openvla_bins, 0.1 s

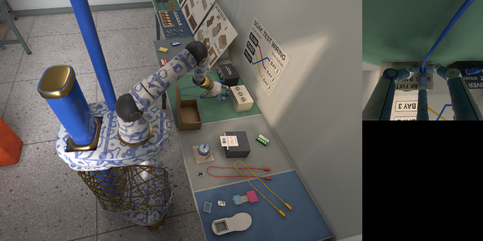R 272 -160 1350, 69 27 67, 14 -96 25, 13, tips 0 -17 146, 15 7 146, -9 5 143. Base. Camera 1808, 4 -60 -80

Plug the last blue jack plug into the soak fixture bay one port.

128 128 128 128 128 128 37 128 127 128 128 128 128 127 128 128 128 128 128
